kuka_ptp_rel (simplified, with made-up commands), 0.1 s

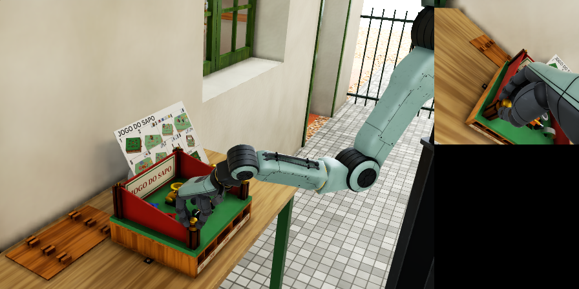R joints -3 21 87 -32 -83 45, 692 -68 177, -2 -9 -100, 69 -72 6, 13, tips 19 40 148, 31 71 149, 8 72 150, -14 51 67. Torso joints 780. Base. Camera 917 861 857, -27 -87 -42, -96 28 4

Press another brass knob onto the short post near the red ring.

PTP_REL {A1 0.01, A2 0.03, A3 -0.45, A4 -0.02, A5 0.34, A6 0.21}
GRIP(0.0)
SET_thumb({thumb_x 0.0, thumb_y 1.1, thumb_z 0.0})
SET_index({index_x -0.1, index_y -1.2, index_z 0.0})
SET_middle({middle_x 0.0, middle_y -1.1, middle_z -0.1})
